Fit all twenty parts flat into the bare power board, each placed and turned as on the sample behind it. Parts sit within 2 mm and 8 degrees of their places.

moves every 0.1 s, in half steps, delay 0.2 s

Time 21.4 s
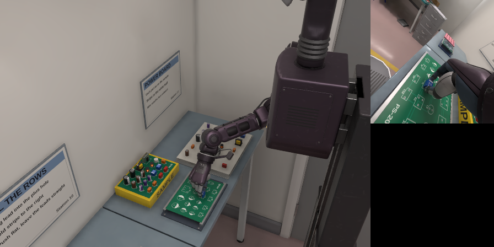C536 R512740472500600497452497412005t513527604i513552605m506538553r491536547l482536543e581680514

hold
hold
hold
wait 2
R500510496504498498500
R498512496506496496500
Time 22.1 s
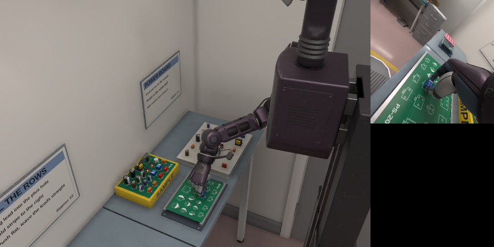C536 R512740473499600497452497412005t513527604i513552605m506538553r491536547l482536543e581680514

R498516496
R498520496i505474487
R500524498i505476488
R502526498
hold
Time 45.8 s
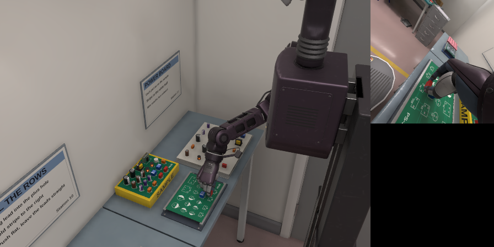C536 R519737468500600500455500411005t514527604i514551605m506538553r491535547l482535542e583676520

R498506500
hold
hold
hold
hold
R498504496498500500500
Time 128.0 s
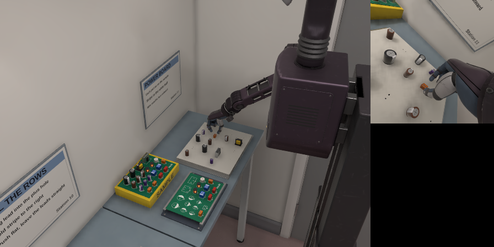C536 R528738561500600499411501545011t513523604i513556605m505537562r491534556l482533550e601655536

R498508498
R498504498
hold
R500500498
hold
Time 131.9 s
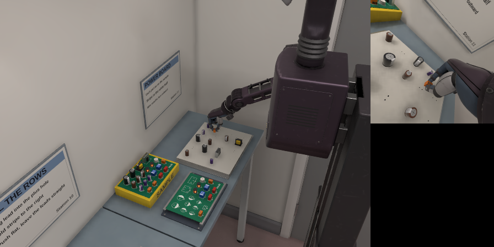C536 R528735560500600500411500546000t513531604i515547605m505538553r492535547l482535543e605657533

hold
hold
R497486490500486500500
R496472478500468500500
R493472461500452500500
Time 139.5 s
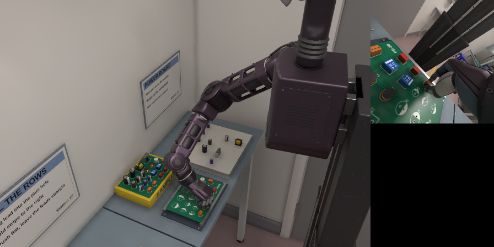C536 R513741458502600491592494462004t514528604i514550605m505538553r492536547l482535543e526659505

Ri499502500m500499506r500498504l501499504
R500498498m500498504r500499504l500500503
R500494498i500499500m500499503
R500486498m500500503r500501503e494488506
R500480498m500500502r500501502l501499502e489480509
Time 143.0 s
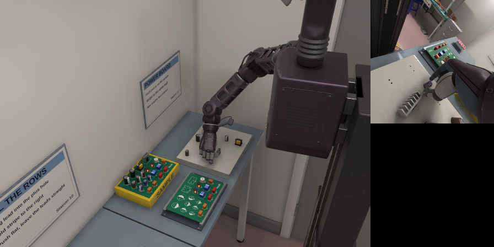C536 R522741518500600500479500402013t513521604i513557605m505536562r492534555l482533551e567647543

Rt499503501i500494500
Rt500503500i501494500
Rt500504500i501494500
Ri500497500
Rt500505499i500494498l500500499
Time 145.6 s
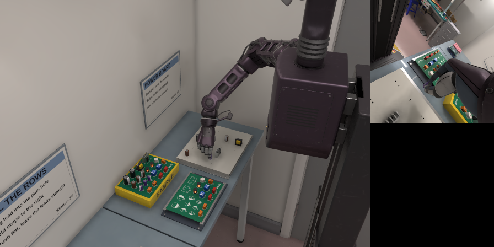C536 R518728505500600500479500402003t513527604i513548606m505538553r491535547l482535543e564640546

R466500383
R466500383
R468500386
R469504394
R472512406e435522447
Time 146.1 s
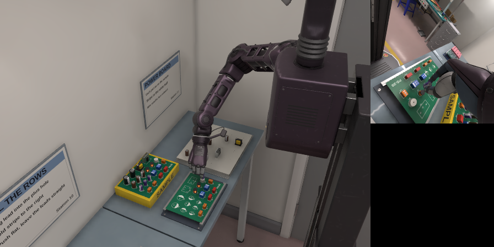C536 R510728477500600500480500402003t513528604i513548606m505538553r491535547l482535543e545643537

R481526431
R487536453
R494536476
R497526490
R500518498
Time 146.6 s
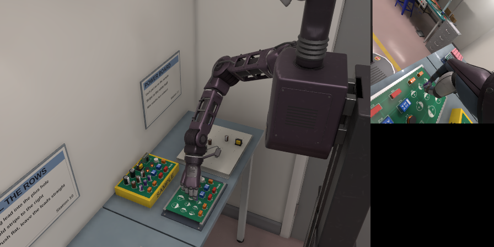C536 R505734459500600500480500402003t513528604i513548606m505538553r491535547l482535543e535650526

R500510500
R500506500
hold
hold
hold
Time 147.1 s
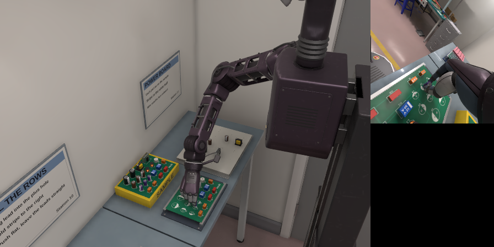C536 R504737459500600500479500402003t513528604i513548606m505538553r491535547l482535543e535652525

hold
R500504496500500498500
R498508494
R500506496500498498500
R502504502
R500502502
R498502498
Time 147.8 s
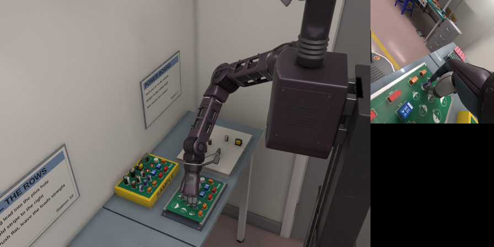C536 R504738458501600500480500402003t513528604i513548606m505538553r491535547l482535543e535653524

R498500494
R501500492
R502500496
hold
R502500500
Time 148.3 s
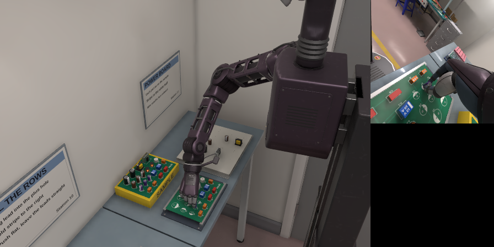C536 R504739458502600500480500402003t513528604i513548606m505538553r491535547l482535543e535653523

R500500502
R500500500
R500502498
R500502496
hold
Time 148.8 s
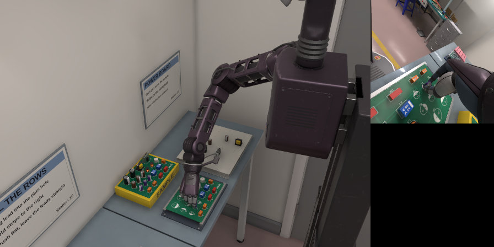C536 R504739459501600500480500402003t513528604i513548606m505538553r491535547l482535543e535653524

hold
hold
R500502498498498498500
R500504498
R500504498498498498500
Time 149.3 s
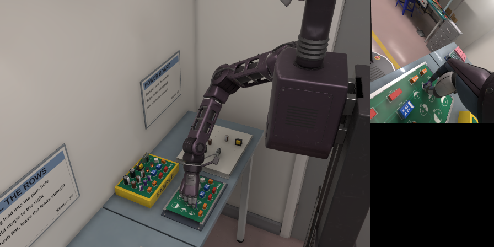C536 R504739459502600500480500402003t513528604i513548606m505538553r491535547l482535543e535653523

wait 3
Rt501506498i501494498r500501500
Rt500499500i500499500r500500499
Rt500498500i500502500r500499500
Rt500496500i500504500r500499500
Rt500492500i499511499m500500502r500500501l500500501
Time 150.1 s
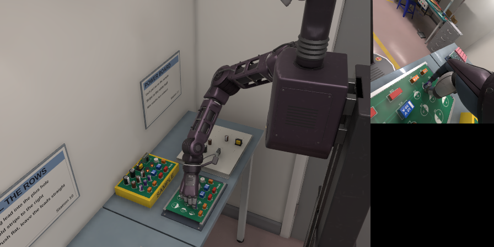C536 R504740459503600498482499402005t513526605i513549606m505538553r492535547l482535543e535654523

Rm500497504r500499503l500499503
Rt500497500i499506500m500500505r500499506
Rm500500505l501498504
R500498498m500500505
R500494500m500500504r500500502l500499503
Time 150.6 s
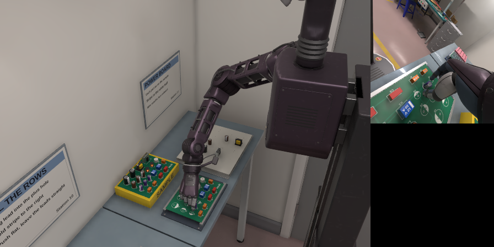C536 R504740459503600498482499402016t513519605i512559605m506536557r492533551l482534546e536654523

R502488500m500500503
R502482500r500500502e493482508
R499474508500508500500
R496468524500522500500l501500501
R497470548500538500500
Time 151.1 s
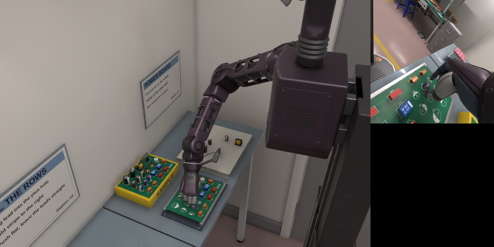C536 R504737460503600499480499402015t513520605i512559606m506536562r492533555l482533549e535651525

R495476578500550500500
R493486604502558500500
R492494622502562502500
R491500632502562502500
R491500636502562500500
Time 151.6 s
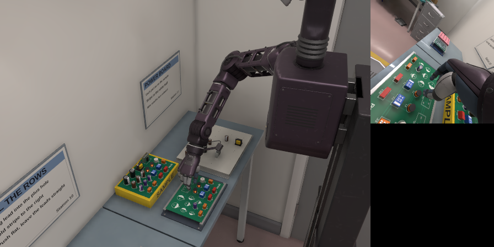C536 R502732481501600498441499419015t513520605i512559606m506536562r492533555l482532550e550646538

R489500636502562500500
R486500637502562500500
R489502632502562500500
R490506620504562500500
R491516596504556500500
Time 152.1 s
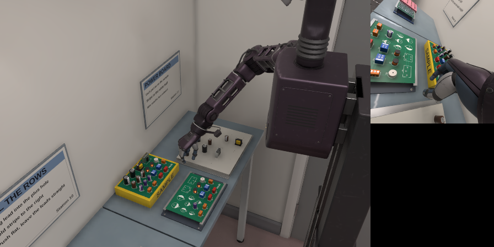C536 R499732512501600498410500456015t513520605i512559606m506536562r492533555l482532550e565645543

R493526568502548500500
R495532538502532500500
R497530514502516500500
R500522502
R500514496
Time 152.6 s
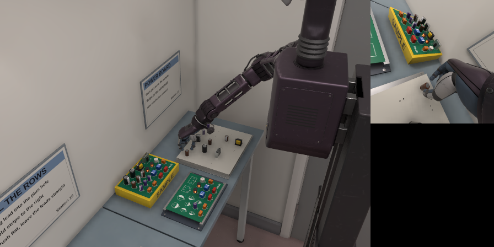C536 R498737531501600499400501494015t513520605i512559606m506536562r492533555l482532550e572651542

R500508496
hold
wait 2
Rt500505500i501494500
hold
R498500496t500505500i501494500
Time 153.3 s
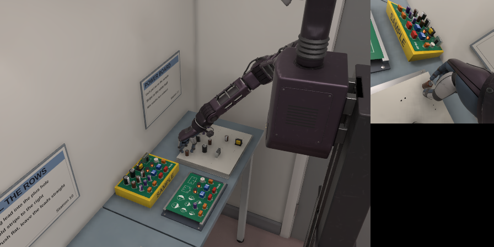C536 R498740531501600500400501495015t513520605i512559606m506536562r492533555l482532550e572654540

Rt500504500i500494500
Rt500504500i500494500
R500498498t500503500
Rt500505498i501495498
Rt501509497i502491496m500500498r500501498l500500498
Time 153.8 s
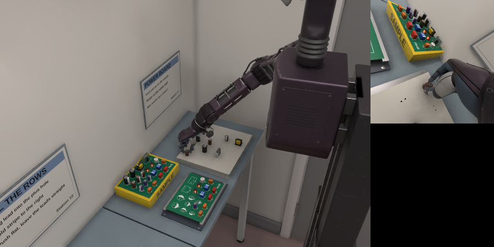C536 R497740531501600500400501495006t513525605i513551606m506537562r492533555l482532550e571654540

Rt501513496i502488495m500500497r500500497
hold
Rm500500497r500500498l501500498
Rr500500498
Rm500500497r500500498l501500498
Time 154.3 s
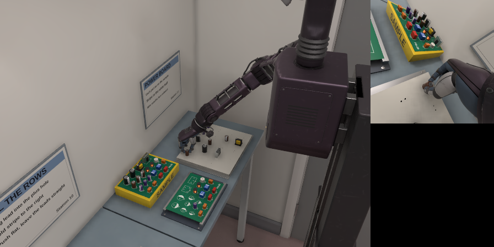C536 R497740531501600500400501495004t513526604i513550605m506537559r492533553l482533548e571654540

hold
Rm500500497r500500498l500500498
hold
hold
Rm500501498r500501498l500501499
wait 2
R500494498
R500486498r499501499l500501499
R500476498
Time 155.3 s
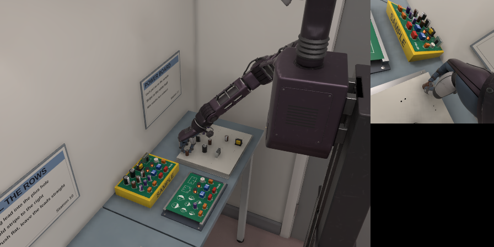C536 R497740531501600500400501495005t513526604i513550605m506538553r492534548l482534544e571654540

R500468496500498500500
R501456486500486500500
R502448474500470500500
R503456452500454500500
R505470430500444500500
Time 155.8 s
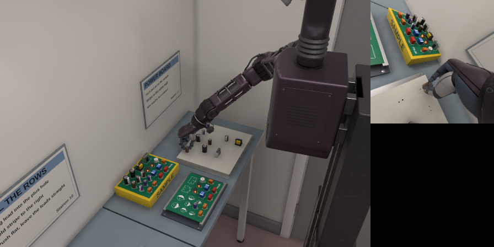C536 R498734530500600500400500492005t513526604i513550605m506538553r491535547l482535543e573650542

R506484412500438500500e451464507
R507494404500438500500
R507500400500438500500
R507500396500436498500
R507498398500436498500
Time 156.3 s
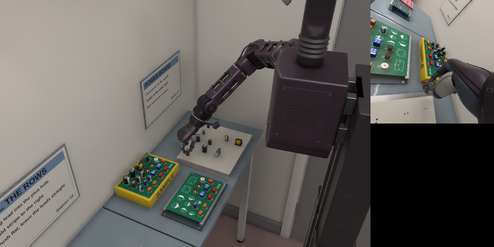C536 R499727513500600501415500448005t513526604i513550605m506538553r491535547l482535543e565640545

R507498398498436500500
R507498398498436500500
R507500398500436500500
R506504406500436500500
R506510418500440500500e443524456
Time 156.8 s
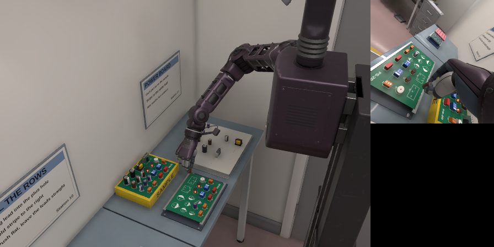C536 R500727489500600500454500411005t513526604i513550605m506538553r491535547l482535543e552643540

R504520440500448500500e455524459
R503530460500458500500e465528459
R504532478500476500500
R501528492
R500522498
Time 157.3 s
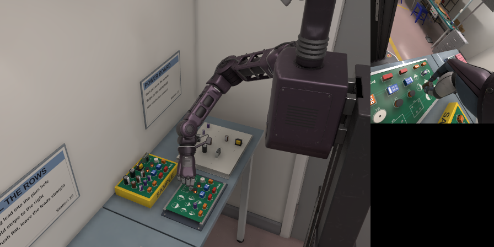C536 R502731471500600500501500400005t513526604i513550605m506538553r491535547l482535543e540650530

R500514500
R500508498
hold
R500502498
hold
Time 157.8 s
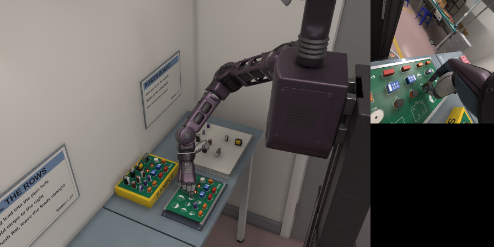C536 R502736470500600500505500400005t513526604i513550605m506538553r491535547l482535543e539653527

R502500498
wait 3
R500504496
R500508494498498498500
R502506498
R502502504
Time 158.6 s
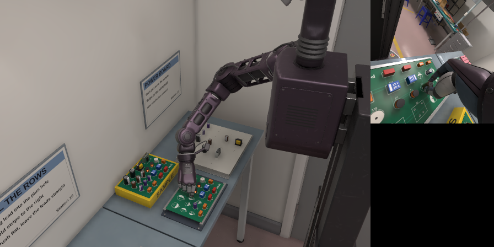C536 R502737470500600500505500400005t513526604i513550605m506538553r491535547l482535543e539653526

R498500502
R496502496
R499502492
hold
R504500496
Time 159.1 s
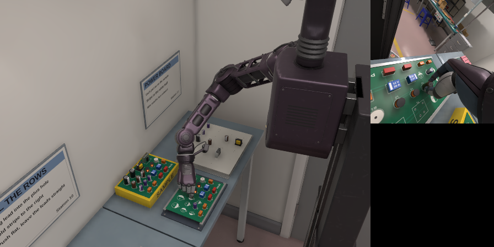C536 R501738470501600499506499400005t513526604i513550605m506538553r491535547l482535543e539655525

R504500498
R502500500
R500500502
R500500500
R500500496
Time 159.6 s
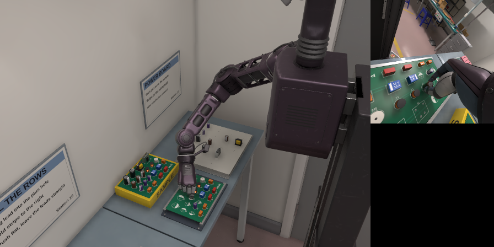C536 R502738470501600499506499400005t513526604i513550605m506538553r491535547l482535543e539655525

hold
hold
R500500498
hold
hold
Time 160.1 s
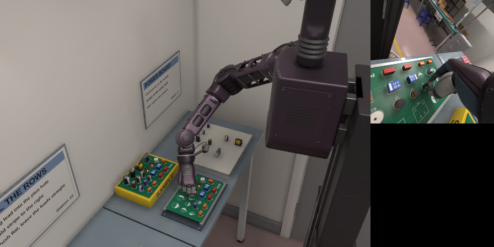C536 R502738470501600499506499400005t513526604i513550605m506538553r491535547l482535543e539655525

R500502498500500496500
R498506498500500494500
hold
hold
R502498498500500500500
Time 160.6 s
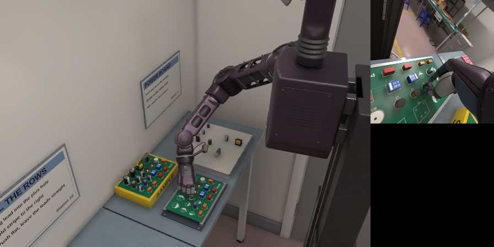C536 R501739470504600499505499400005t513526604i513550605m506538553r491535547l482535543e539655524

hold
R500500498
hold
hold
Rt501507498i501495498
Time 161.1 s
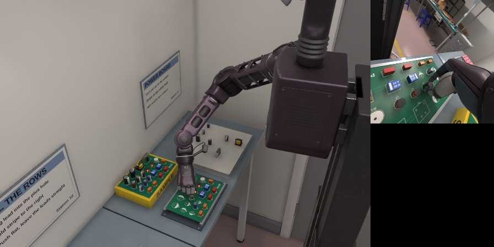C536 R501739470504600499505499400005t513526604i513550605m506538553r491535547l482535543e538656524

Rt499500500i500499500
Rt500498500i500502500
Rt500496500i500504500
Rt500493500i499507500m500500502r500500501l500500501
Rt500495500i499507500m500501503l500499503
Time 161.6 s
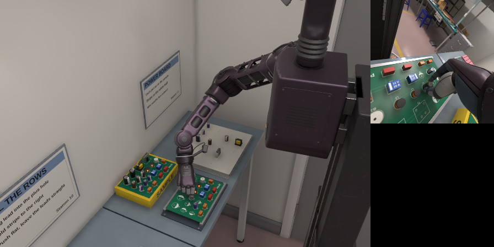C536 R502739470504600499505499400008t512524605i513552605m506538553r491535547l482535543e538656524

Rt500498500i500504500m500499504r500499505
Rm499499506r500499504l501499505
hold
Rm500500502r500500502
R500496500m500500502r500500502
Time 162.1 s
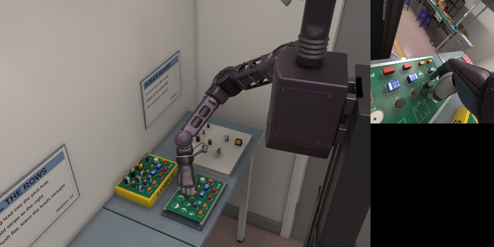C536 R501739470504600499505499400015t512520605i513558605m505537559r491534552l482533548e538656524

R500494500l500500501
R500488500m500500502r500500502
R502482500
R506476506500504500500m500500501
R511474519500512500500
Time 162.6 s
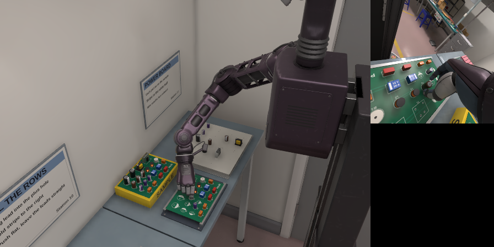C536 R501737470504600499505499400015t512520605i513558605m505537561r491534555l482533550e538655525

R521476540500522500500e535470547
R533482566500532500500e556470556
R544488587500536502500e578470562
R551494602500536502500
R557498610502536500500
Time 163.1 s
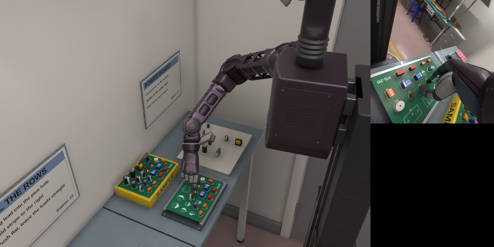C536 R506732481503600499488499401015t512520605i513558605m505537562r491534555l482533550e545649534

R556500614502536500500
R556500614500536500500
R556500614500536502500
R556500614502536502500e577470517
R554500612502538500500
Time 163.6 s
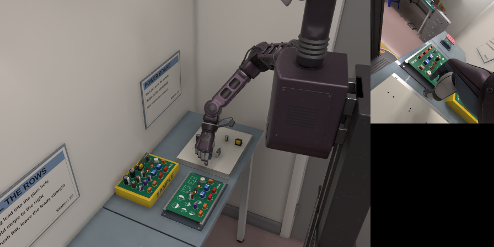C536 R520732509502600498458499409015t512520605i513558605m505537562r491534555l482533550e569643545

R554500612502538500500
R554500612502536500500
R553502610502536500500
R547506598502536500500
R537514579502532500500
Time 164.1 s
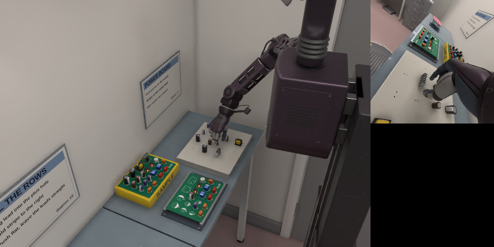C536 R534732538501600499431500427015t512520605i513558605m505537562r491534555l482533550e587637548

R526526556502528500500e517526487
R516530531502520500500e511534485
R507530511e503532486
R500522500e497524492
R498516496e499520492
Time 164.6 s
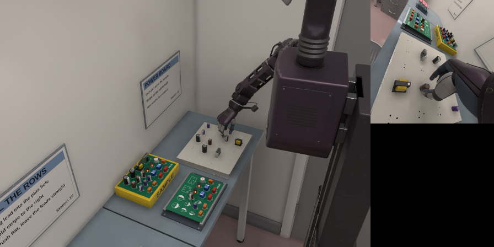C536 R541737554500600500416500445015t512520605i513558605m505537562r491534555l482533550e592640546

hold
R500502498
hold
hold
Rt500505500i500495500
hold
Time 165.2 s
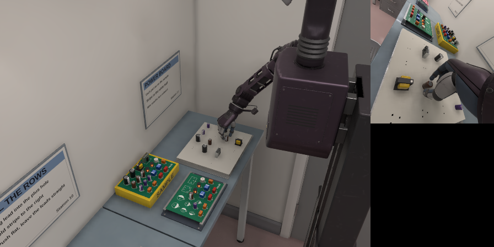C536 R541740554500600500416500446015t512520605i513558605m505537562r491534555l482533550e592644544

Rt500505500i500495500
Rt500504500i500495500
Rt500504500i500495500
Rt500505500i500494500
Rt500504499i500496499
